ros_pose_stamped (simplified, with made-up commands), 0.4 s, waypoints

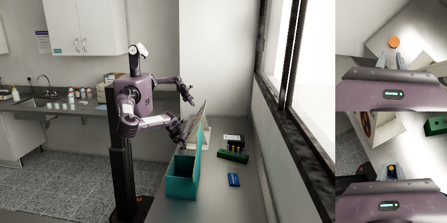R 389 -98 112, 22 52 -83, 92 -39 0, 24. L 356 565 165, 43 37 -82, 65 -76 0, 28. Base. Camera 637 -1452 837, -23 91 -34, 97 24 -3
right_pose: {position: {x: 0.3889, y: -0.0984, z: 0.1118}, orientation: {x: -0.798, y: -0.526, z: -0.246, w: 0.162}}
right_gripper: {position: 0.0245}
left_pose: {position: {x: 0.3561, y: 0.5651, z: 0.1651}, orientation: {x: -0.895, y: -0.333, z: -0.279, w: 0.103}}
left_gripper: {position: 0.0282}
base: {forward: 0.0000, left: 0.0000, turn_left: 0.000}

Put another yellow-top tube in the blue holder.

right_pose: {position: {x: 0.3955, y: -0.0954, z: 0.1339}, orientation: {x: -0.806, y: -0.514, z: -0.247, w: 0.157}}
right_gripper: {position: 0.0285}
left_pose: {position: {x: 0.3560, y: 0.5648, z: 0.1653}, orientation: {x: -0.895, y: -0.333, z: -0.279, w: 0.103}}
base: {forward: 0.0000, left: -0.0002, turn_left: 0.000}
